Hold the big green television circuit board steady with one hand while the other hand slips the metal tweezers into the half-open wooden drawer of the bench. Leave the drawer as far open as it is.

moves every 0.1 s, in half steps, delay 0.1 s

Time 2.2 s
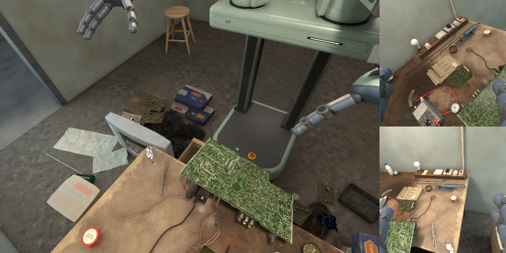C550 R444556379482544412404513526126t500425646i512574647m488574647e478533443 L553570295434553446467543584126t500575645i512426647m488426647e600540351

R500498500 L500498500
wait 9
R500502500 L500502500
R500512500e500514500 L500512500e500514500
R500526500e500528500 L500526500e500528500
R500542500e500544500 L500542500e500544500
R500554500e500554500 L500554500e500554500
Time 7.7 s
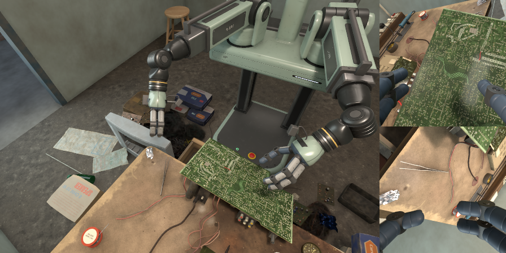C550 R463634350488575435537443427034t500471632i512522630m488522630e487588408 L545635319420558483515547587091t500555645i512447647m488447647e601597353

R513548473543434542500 L488534530500520500500
R513546473544430537500t500501499 L489532528498518501500
R512546476543430534500i500501500m500501500 L489528526498516501500
R511544478543428527500 L491524521498514501500
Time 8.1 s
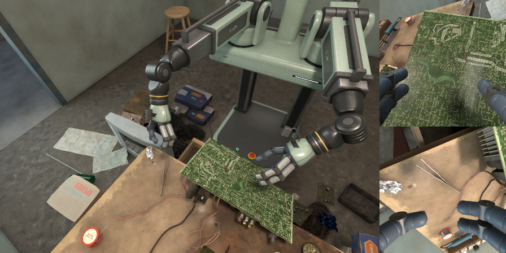C550 R465643346492587452575473439034t500474629i512525631m488525631e486589395 L543641324419558491524548584091t500555645i512447647m488447647e600601353

R509544481544428523500 L491520519500512500500
R507542481545428519500 L492516517500510500500
R506538484544430515500 L494514514500508500500
R504532486536442509500 L494510510500506500500
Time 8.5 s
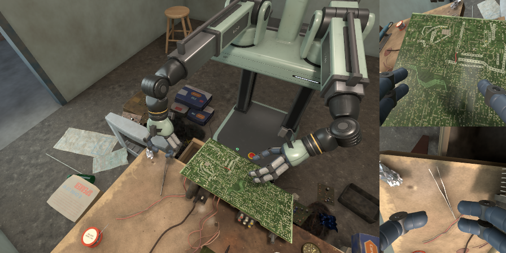C550 R467651343497596473596495471034t500474629i512525631m488525631e484591381 L542644327418558496529548583091t500555645i512447647m488447647e600604353

R502522491528456504500 L496506507500506500500
R501514496517474501500
hold
hold
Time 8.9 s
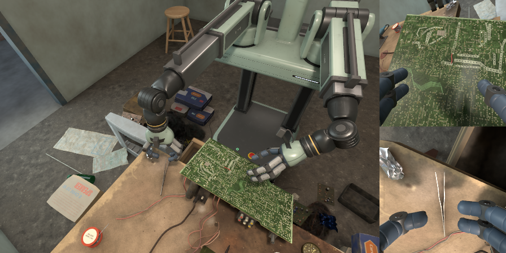C550 R467654343499599484600500490034t500474629i512525631m488525631e482592373 L541645328418557498531548582091t500555645i512447647m488447647e599605353

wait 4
R500496500
hold
hold
hold
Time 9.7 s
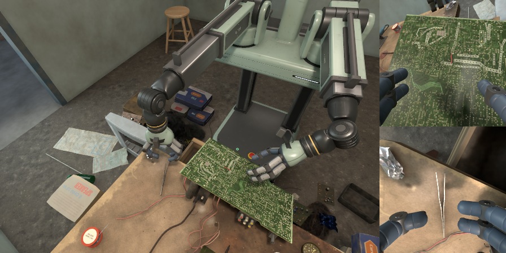C550 R467654343499599485600500491034t500474629i512525631m488525631e482592373 L541645328418558498532548582091t500555645i512447647m488447647e599605353

R500514500502502501500t500505500i500495500m500495500 L491510498
R499532498504502501500 L479524493498500501500
R499552496506502500500i500495500m500495500 L468538490
R496560495508502500500t500503500i500496500m500496500 L464544489
R499556496 L468542490
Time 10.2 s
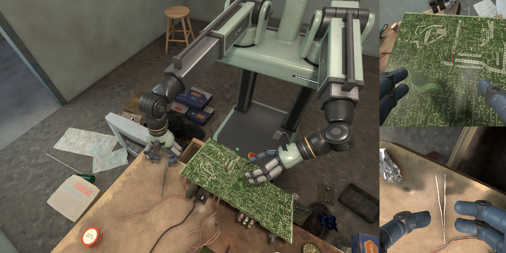C550 R467659342498599487599500489025t500478629i512520631m488520631e482598370 L538649327418557498532549581091t500555645i512447647m488447647e596609351

R499548498504502499500t500502500 L474534491
R500538500t500500499i500498499m500498499 L483526492
R500530500t500501500i500499500m500499500 L490518494
R500518500t500502499i500497499m500497499 L495510497
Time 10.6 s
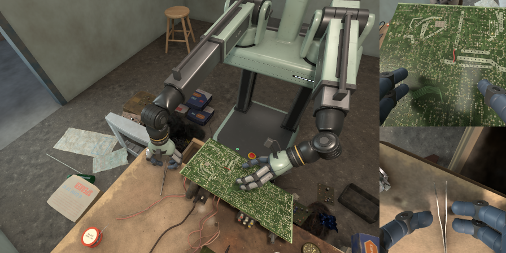C550 R467668342499599490599500489021t500480629i512518630m488518630e481604369 L534655325418557497531549581091t500555645i512447647m488447647e593614349

Rt500500501i500500501m500500501
Rt500501500i500501500m500501500
Rt500504501i500496501m500495501
Rt500505500m500495500
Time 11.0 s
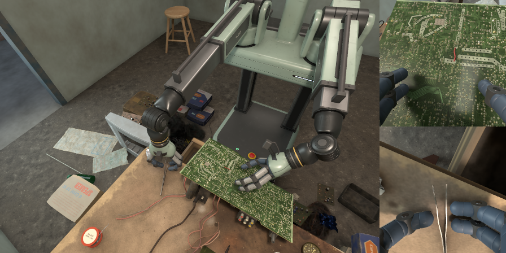C550 R467669342499599490599500488018t500482629i512516630m488517631e481605369 L534656325418557498531548582092t500556645i512447647m488447647e592614349

Rt500505500 Lm500499499
Rt500504500i500496501m500494500
Rt500503500i500496501m500495500 Lt500499500
Rt500503500i500496501m500495500
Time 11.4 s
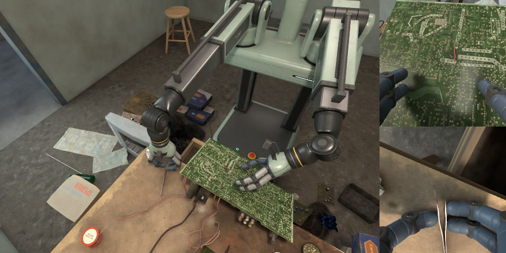C550 R467669342499599490599500488007t500487630i512511630m488510631e481605369 L534656326418557498532548582092t500556645i512447647m488446646e592614349

Rt500499500i500496501m500494500
Rt500498500i500496501m500500499
Ri500496501 Lm500500501
Rt500501499i500501500m500499499 Lt500498501
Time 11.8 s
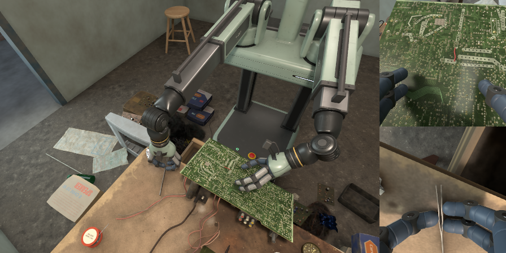C550 R467669342499599490599500488005t500486630i512507630m488508631e481605369 L534656326418557498532548582093t500556645i512447647m488446646e592614349

Rt500506497i500499499m500495498
Rt500509495i500497497m500492497
Rt500510495i500494497m500492496
hold
